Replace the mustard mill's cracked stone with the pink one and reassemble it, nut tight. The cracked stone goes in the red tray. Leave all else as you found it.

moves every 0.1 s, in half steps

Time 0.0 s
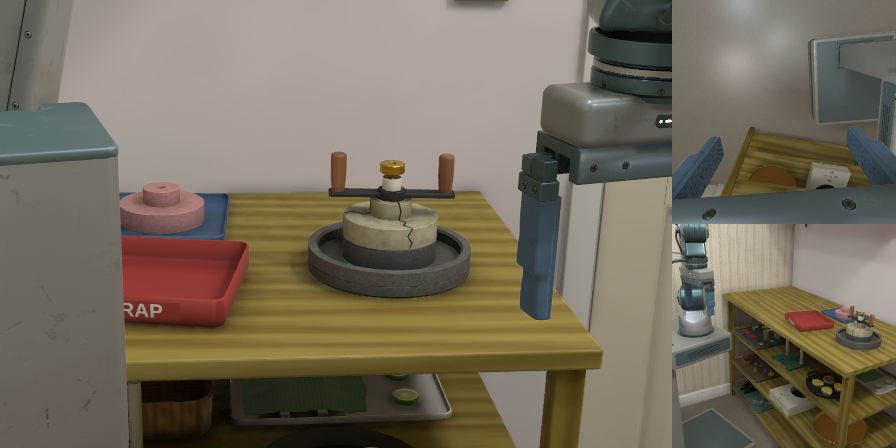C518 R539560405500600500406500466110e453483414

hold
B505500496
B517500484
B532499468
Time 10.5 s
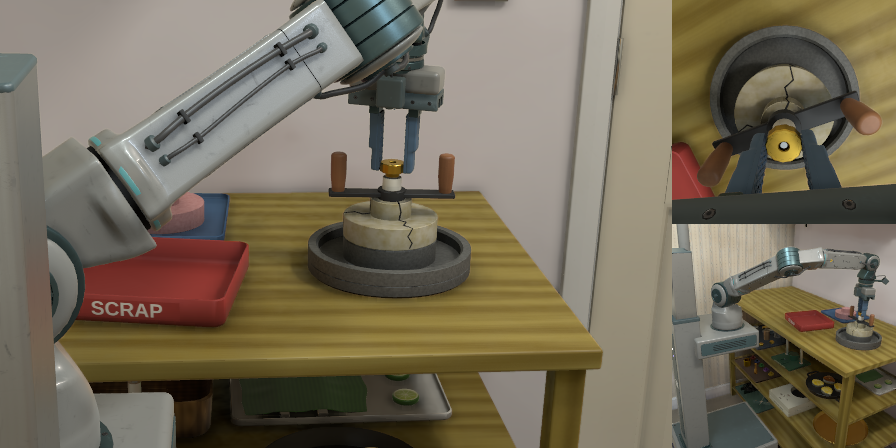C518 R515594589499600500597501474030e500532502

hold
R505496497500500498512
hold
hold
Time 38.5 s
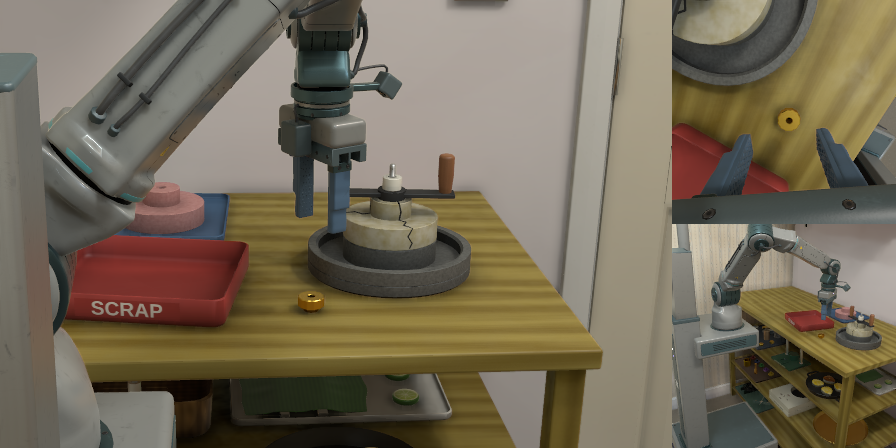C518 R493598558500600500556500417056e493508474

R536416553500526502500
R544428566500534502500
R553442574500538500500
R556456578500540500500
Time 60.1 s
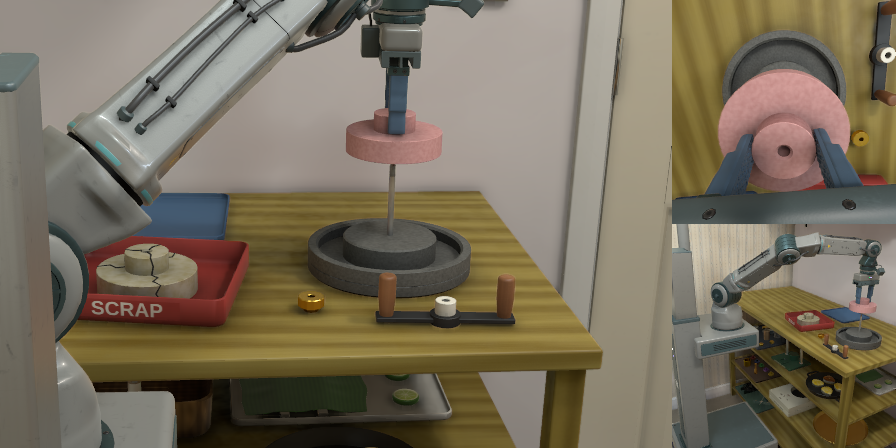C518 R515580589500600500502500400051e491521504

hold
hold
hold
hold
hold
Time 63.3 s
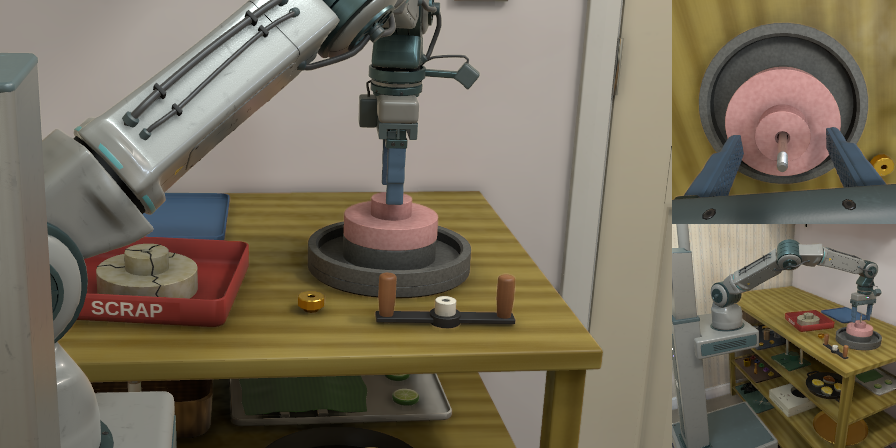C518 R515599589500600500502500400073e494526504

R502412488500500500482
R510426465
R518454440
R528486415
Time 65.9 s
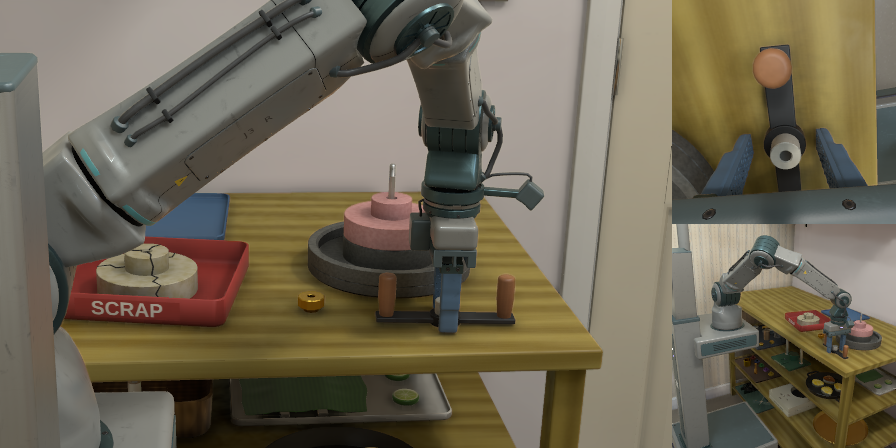C518 R529626546500600500501500400055e505522474

hold
R500500500500500500460
R500500500500500500460
R500500500500500500462
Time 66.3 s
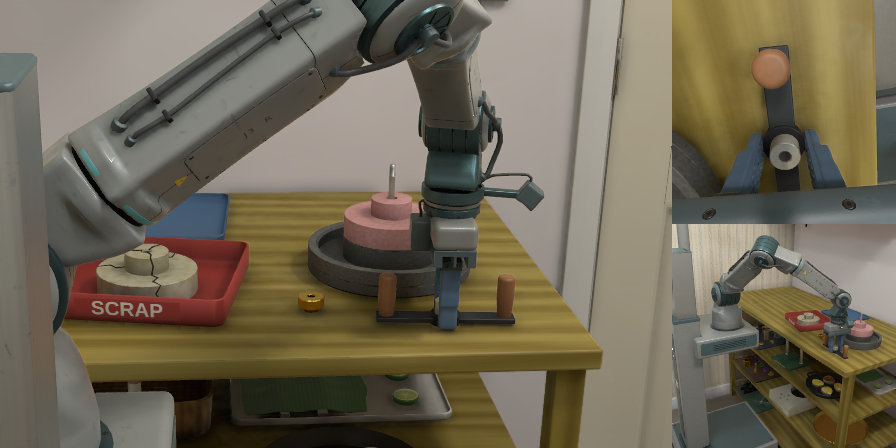C518 R529626546500600500501500400035e505522474

hold
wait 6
R500488500
R500470502
R496444513
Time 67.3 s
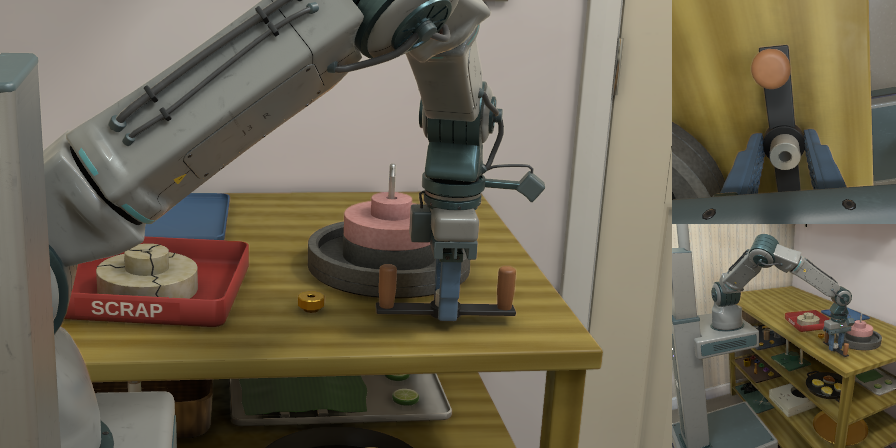C518 R529622547500600500501500400035e504520473

R492424527
R483416544
R478416557
R476424571
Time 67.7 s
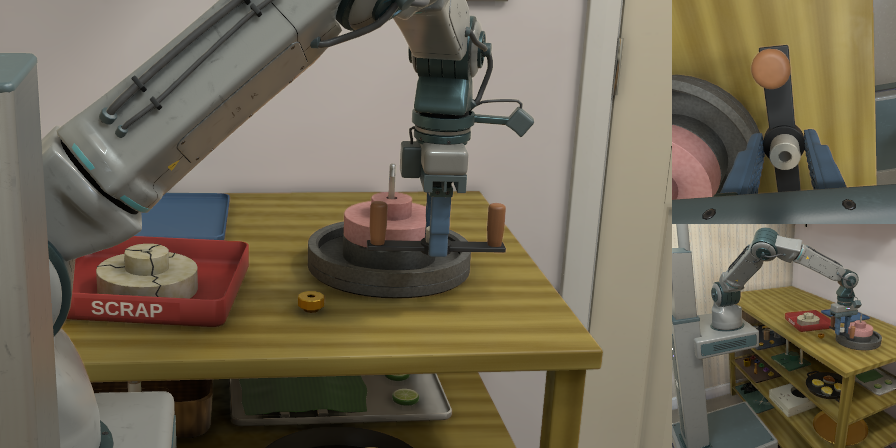C518 R526605557500600500501500400035e499515477

R475428577e486502548
R473434579e487508553
R473436579500498500500
R470440582
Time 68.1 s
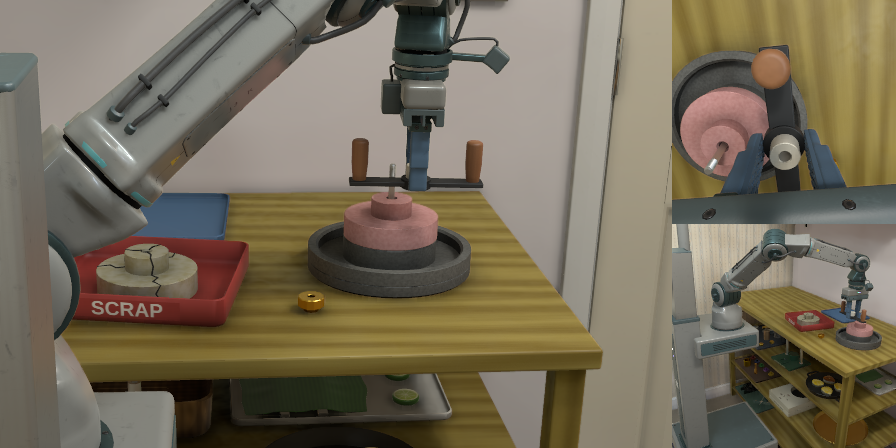C518 R520591573500600500502500400035e496516488

R472448583
R475468575
R480488562
R488510538
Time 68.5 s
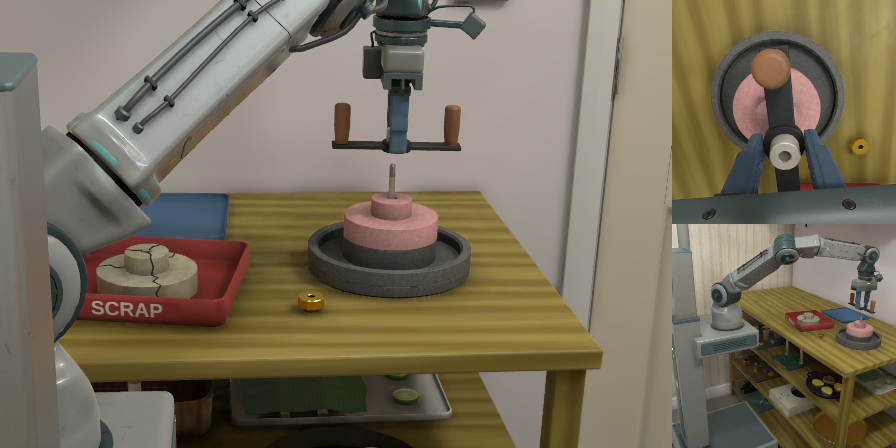C518 R515586588500600499502499400035e492521502

R495520517
R499516504502500500500
R500506500
hold
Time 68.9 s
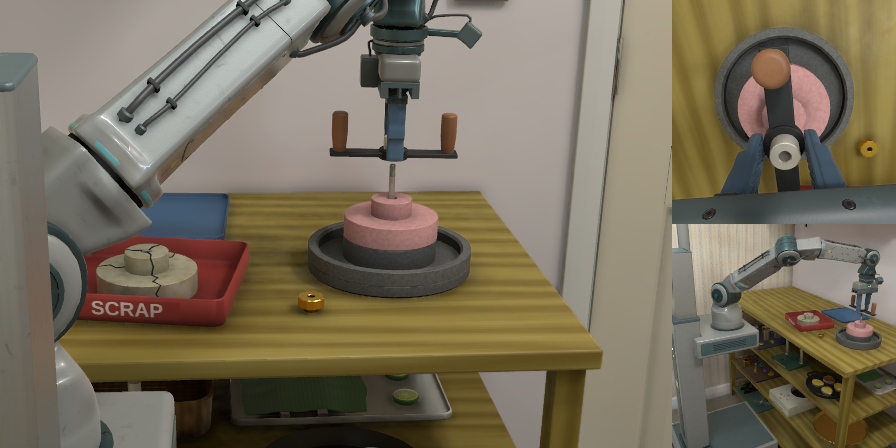C518 R515589589500600500502500400035e492523504

hold
R500506500
R500514500
R502520500
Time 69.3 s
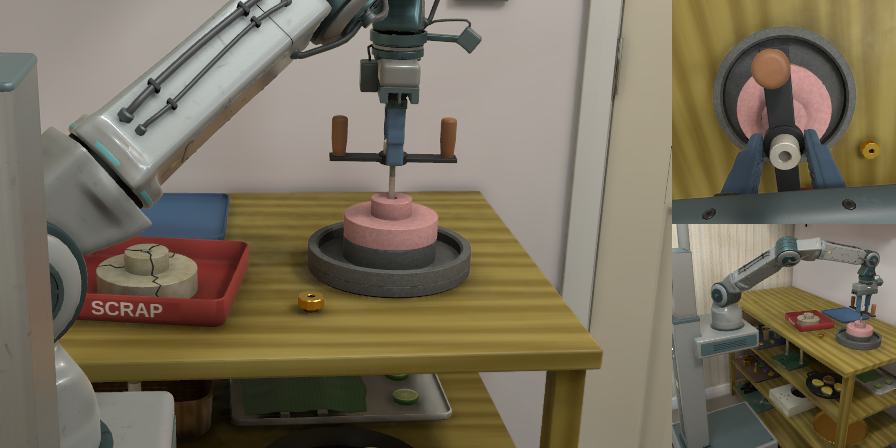C518 R515591589500600500502500400035e492523504

R502522498
R500522498
R500524500
R500530500e510514500
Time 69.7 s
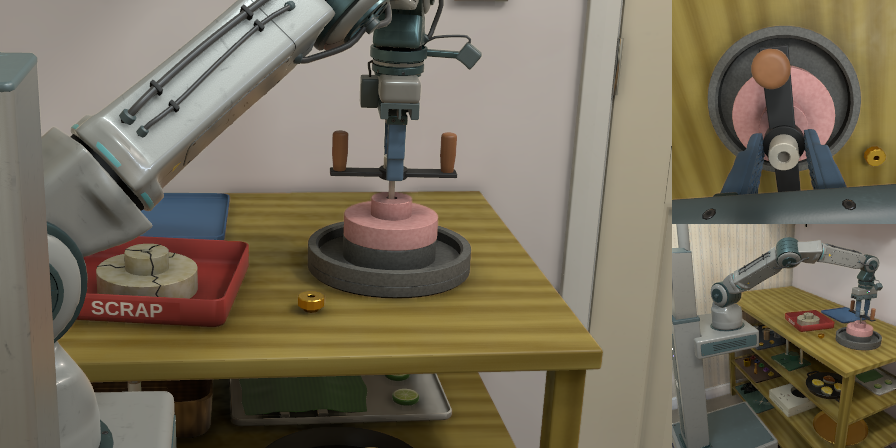C518 R515595589500600500502500400035e493524504

R500536500
R500530500
R500520500
R500510500
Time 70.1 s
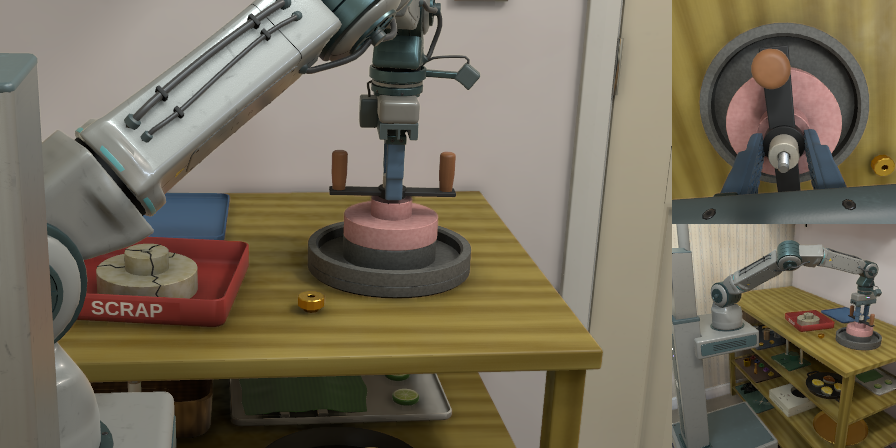C518 R515602589500600500502500400035e495527504

hold
hold
R500500500500500500521
hold
hold
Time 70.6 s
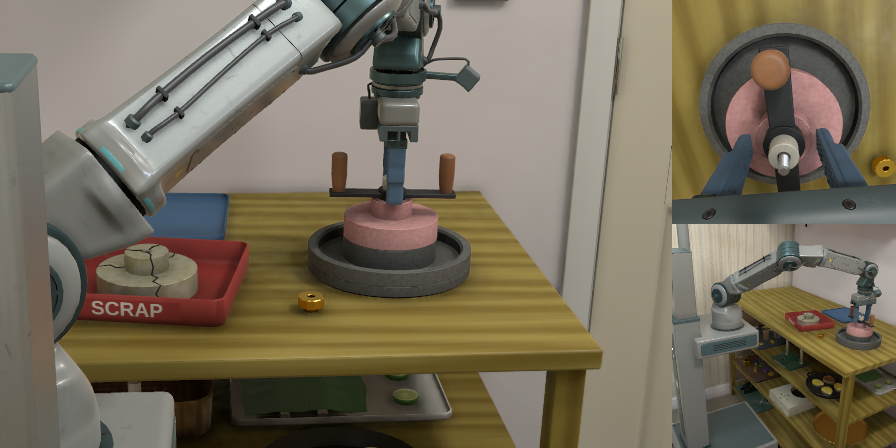C518 R515602589500600500502500400056e495527504

hold
R500498500
R500488500
R500476500
R498454500
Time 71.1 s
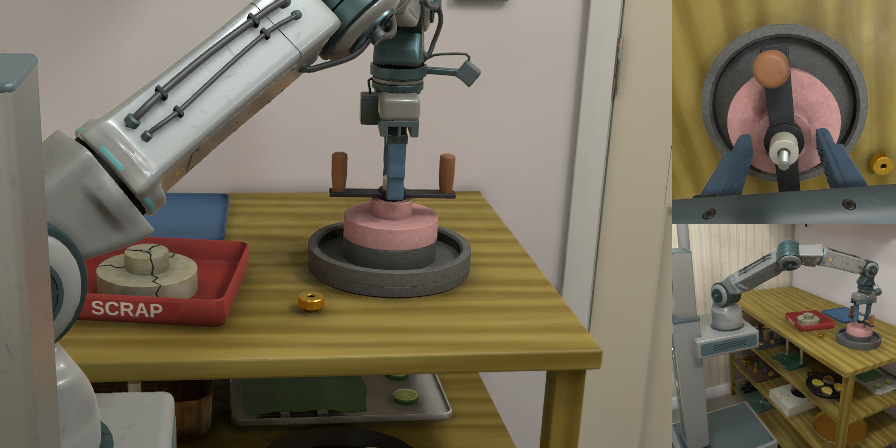C518 R515600589500600500502500400056e495526504

R496436497500498500490
R490424486500494500500
R481426470500486500500
R462454445500474500500e493448442
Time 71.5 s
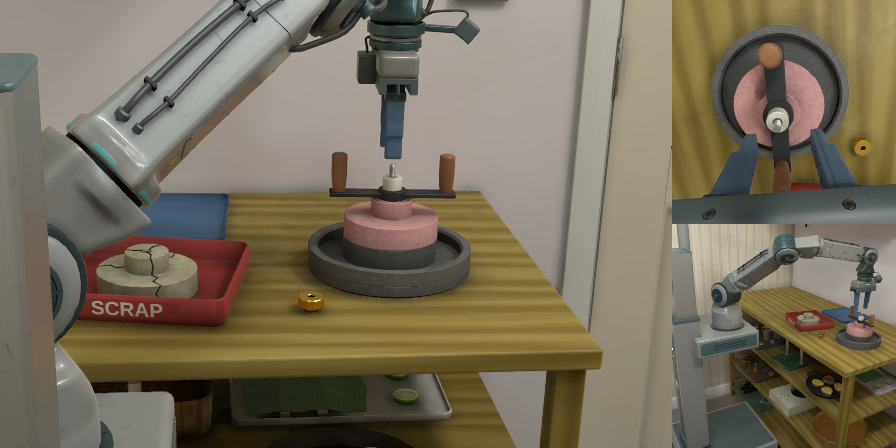C518 R513585586500600500507500400046e491520500

R449486427498462500500e497446422
R445516418498458500500e497452418
R444534420500458500500e496460424
R446550422500460500500e497470433
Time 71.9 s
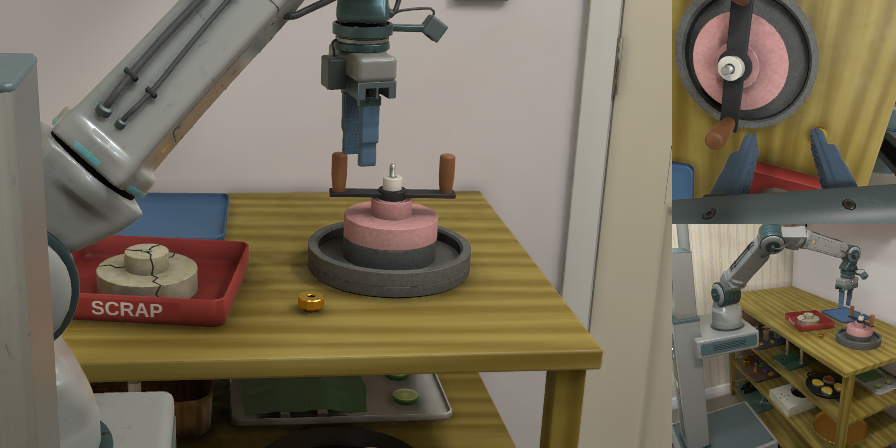C518 R504585573500600500531500405046e490509484

R449558427500462500500e499480445
R456570436498468500500e507492461
R462580447498472500500
R474590461500480502500
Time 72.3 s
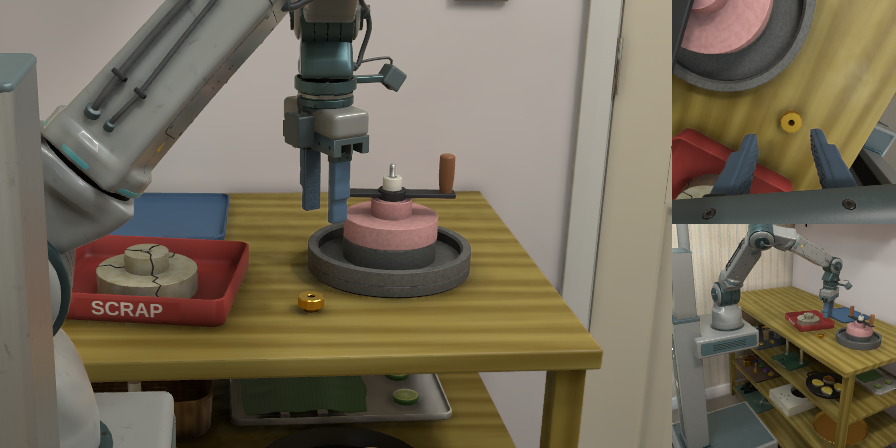C518 R493601557501600500556500417046e491507476

R482592473500486502500
R492572487
R497548495
R500522500
